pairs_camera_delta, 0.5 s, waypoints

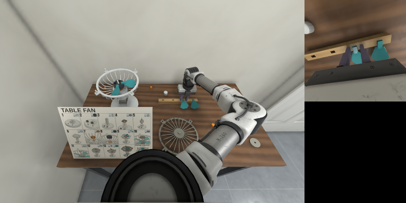R 222 -18 849, 0 62 78, 100 1 -1, 28. Base. Head 0 52. Camera 696, 0 -62 -78

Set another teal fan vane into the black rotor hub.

position x=+0 y=+1 z=+2 rotation rx=+0.1 ry=+0.1 rz=+0.0 grip=-28 | base forward=+0 left=+0 turn_left=+0.0 | head pan=-0.1 tilt=-0.1
